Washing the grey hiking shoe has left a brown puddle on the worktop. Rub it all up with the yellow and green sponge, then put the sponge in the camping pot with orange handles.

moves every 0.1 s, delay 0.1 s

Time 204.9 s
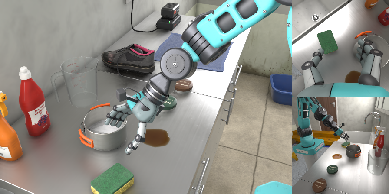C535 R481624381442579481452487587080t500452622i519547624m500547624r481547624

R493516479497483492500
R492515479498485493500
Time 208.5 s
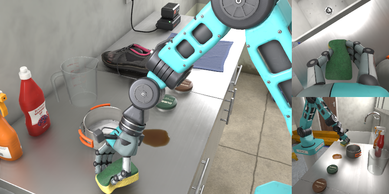C535 R474640368457585468441500580032t500476620i519519622m500522622r481523623

R515485525500518500500t500501500i500499500m500496500r500495499
R515491527500518500500t500502500m500497500r500496500
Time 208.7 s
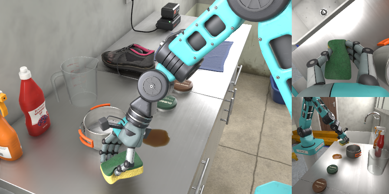C535 R477636373453585474452500588034t500473621i519519622m500522623r481523623

R516496528500518500500t500502500i500500501
R516499528500518500500t500502500m500498500r500497500
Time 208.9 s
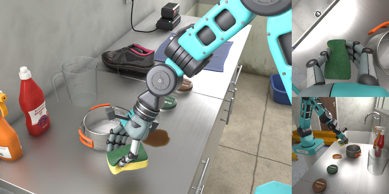C535 R480635379450585481464500593037t500471622i519519623m500522623r481523623

R516500528500518501500
R517501528500518501500i500499500
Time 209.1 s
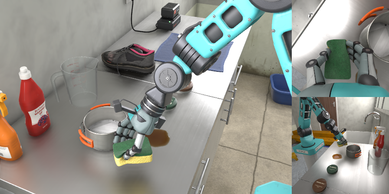C535 R484635385448584487477500597039t500469622i519521623m500523624r481524624

R517501528500518500500
R516503528500518500500t500504499
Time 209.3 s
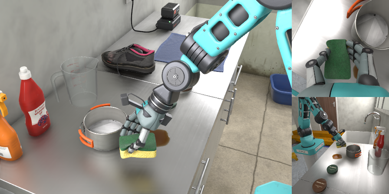C535 R487635391446584494490500599040t500469622i519521624m500523624r481524624

R515505528500518500500
R515509527500518500500
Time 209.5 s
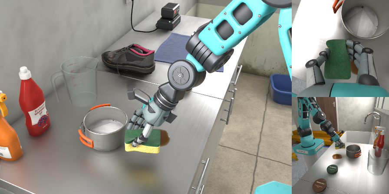C535 R491635398446584502503500600040t500468622i519521624m500523624r481524624

R514510524501517500500
R511509519501513500500
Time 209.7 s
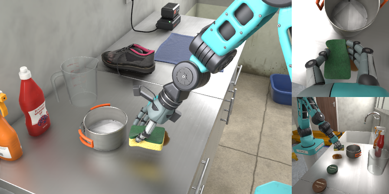C535 R494637403446584508516500599041t500468622i519521624m500523624r481524624

R507507512500509500500t500505500
R503505506500505500500
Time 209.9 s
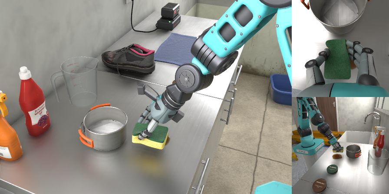C535 R496639407447584513525500597041t500467622i519521624m500523624r481524624

R501502502
Rr500497499
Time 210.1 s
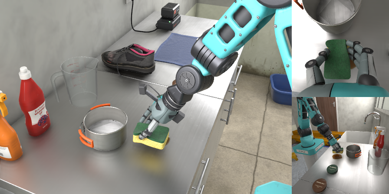C535 R497640408448584515528500596041t500467622i519521624m500523624r481524624

hold
R500501500
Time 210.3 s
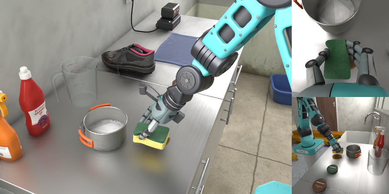C535 R497640408448584515528500596041t500467622i519521624m500523624r481524624

R500508500
R501515501
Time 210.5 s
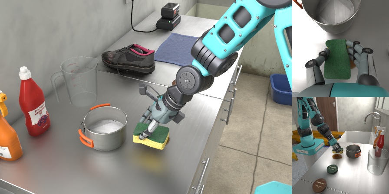C535 R497641408447584515528500596041t500467622i519521624m500523624r481524624

R503520501
R508519503
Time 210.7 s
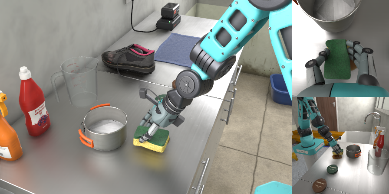C535 R497643408448584515528500596041t500467622i519521624m500523624r481524624

R515512509
R521505517
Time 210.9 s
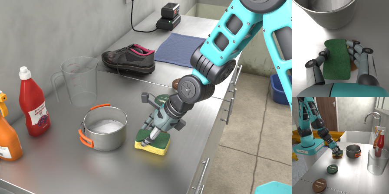C535 R499648409447584515527500596042t500467622i519521624m500523624r481524623

R519502525
R512502530
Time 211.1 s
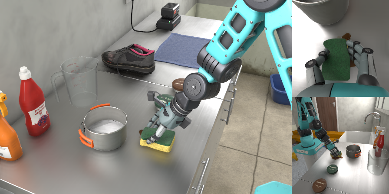C535 R503648413447584515528500596042t500466622i519521624m500523624r481523623

R501501531
R491501528
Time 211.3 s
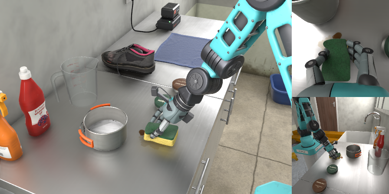C535 R505648420447584515527500596042t500466622i519521624m500523624r481523623

R481501517
R475501503
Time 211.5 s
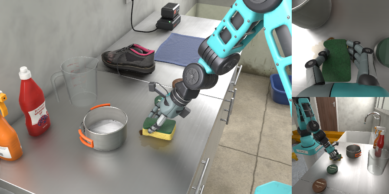C535 R503648425447584515528500596042t500466622i519521624m500523624r481523623

R476501488
R482501476
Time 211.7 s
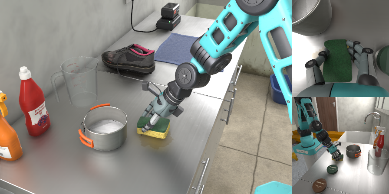C535 R497648424447584515527500596042t500466622i519521624m500523624r481524623

R489501469
R496501468
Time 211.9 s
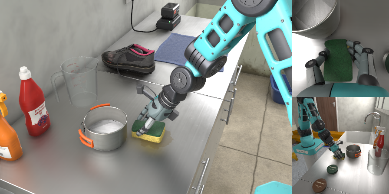C535 R494648419447584515528500596042t500467622i519521624m500523624r481524623

R508501473
R519501481m500497499
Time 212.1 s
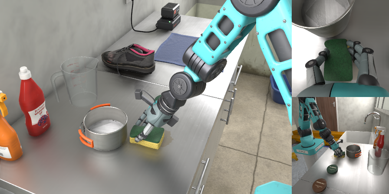C535 R494648413447584515528500596042t500467622i519521624m500524624r481525623

R524502498
R522501515
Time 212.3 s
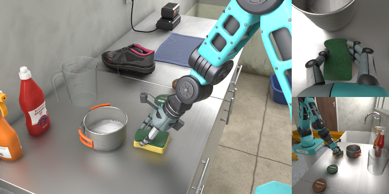C535 R498648410447584515528500596042t500467622i519521624m500524624r481524623

R514501527
R505501530
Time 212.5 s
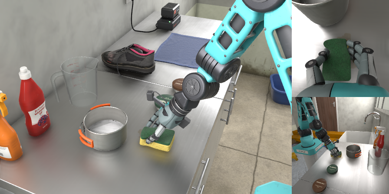C535 R502648414447584515528500596042t500467622i519521624m500523623r481524623

R493501522
R486501512
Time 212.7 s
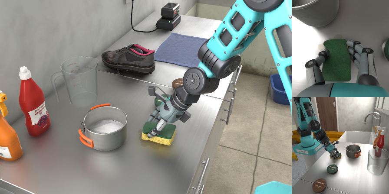C535 R503648420447584515528500596042t500466622i519521624m500523623r481524623

R488501504
hold
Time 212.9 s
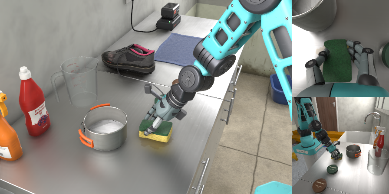C535 R500648421447584515527500596042t500466622i519521624m500523623r481524623

hold
hold
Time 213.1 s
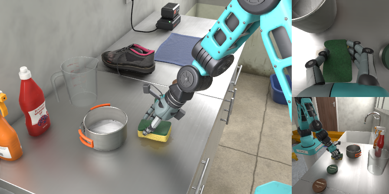C535 R499648421447584515527500596042t500466622i519521624m500523623r481524623

R500493501500501500500
R502483501500503500500
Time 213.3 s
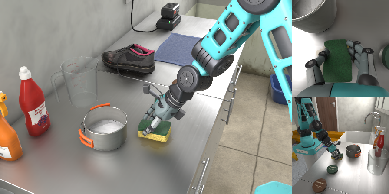C535 R499648421447584515528500596042t500466622i519521624m500523623r481524623

R503470501500506500500m500497500
R501461500500507500500
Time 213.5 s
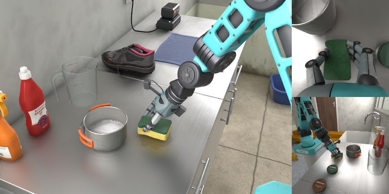C535 R500644422448584516530500595042t500467622i519521624m500523623r481524623

R493456498500508500500
R484457494500509500500
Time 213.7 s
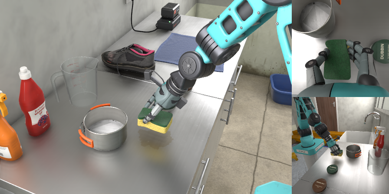C535 R500635422449584519536500593042t500467622i519521624m500524624r481524623

R472467489500508500500
R464479486500508500500
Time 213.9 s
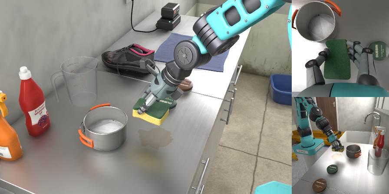C535 R496626420450584523542500591042t500467622i519521624m500524624r481524623

R464490486500507500500
R469496488500506500500
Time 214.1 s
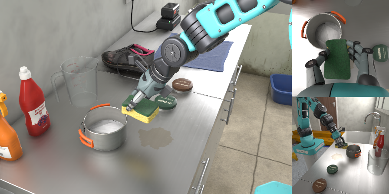C535 R487622417452584525547500588042t500467622i519521624m500523624r481524623

R478499492500504500500
R485500494500503500500
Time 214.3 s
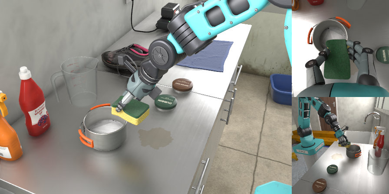C535 R481622415453584527550500586042t500467622i519521624m500523624r481524623

R493500497
hold
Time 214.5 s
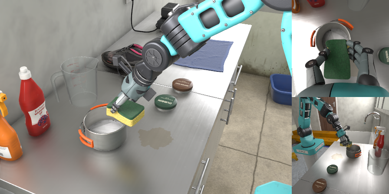C535 R479622414453584528552500585042t500467622i519521624m500523624r481524623

hold
hold
